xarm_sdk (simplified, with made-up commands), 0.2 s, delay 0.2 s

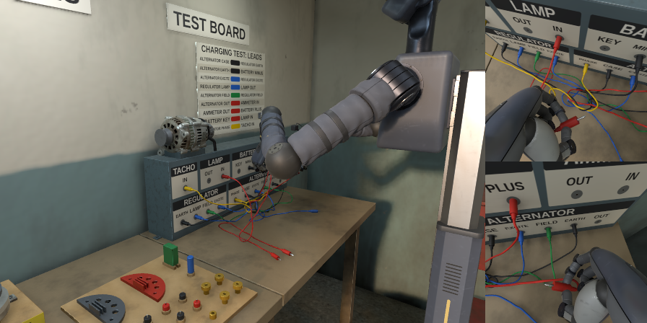R 507 -131 143, -14 54 -83, 76 -47 -44, 0, tips 15 36 106, 21 56 108, 6 45 62, -10 43 56, -22 42 51. L 492 115 212, -19 -59 -79, -64 -54 55, 0, tips 18 -36 105, 19 -57 107, 7 -45 62, -10 -43 56, -22 -42 51. Base. Camera -129 1115 496, 59 -78 -21, -80 -60 0
right.set_servo_cartesian([507.4, -130.5, 143.4, -152.2, -20.2, 47.9])
right.set_gripper_position(2)
right.move_thumb(14.9, 35.7, 106.2)
right.move_index(20.6, 56.2, 108.2)
right.move_middle(6.3, 45.5, 62.2)
right.move_ring(-10.4, 42.9, 55.6)
right.move_little(-21.9, 42.3, 50.5)
left.set_servo_cartesian([492.1, 114.9, 211.7, 144.9, -16.0, -39.0])
left.set_gripper_position(0)
left.move_thumb(17.7, -36.5, 105.2)
left.move_index(18.8, -56.8, 107.2)
left.move_middle(6.8, -45.2, 62.4)
left.move_ring(-10.0, -43.2, 55.6)
left.move_little(-22.2, -42.1, 50.7)
base.move(0.0, 0.0, 0.0)

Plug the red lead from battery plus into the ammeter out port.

right.set_servo_cartesian([555.6, -156.0, 150.6, -147.6, -19.8, 17.2])
right.set_gripper_position(3)
right.move_thumb(18.9, 50.8, 98.1)
right.move_index(21.6, 41.3, 99.3)
right.move_middle(6.3, 44.7, 62.8)
right.move_ring(-10.6, 42.5, 55.8)
right.move_little(-21.2, 41.6, 50.7)
left.set_servo_cartesian([551.0, 79.2, 200.2, 139.0, -16.5, -11.0])
left.set_gripper_position(2)
left.move_thumb(21.6, -59.7, 91.1)
left.move_index(24.7, -31.9, 85.3)
left.move_ring(-10.3, -42.5, 55.7)
left.move_little(-21.6, -41.7, 50.7)
base.move(0.1, 0.0, 0.0)
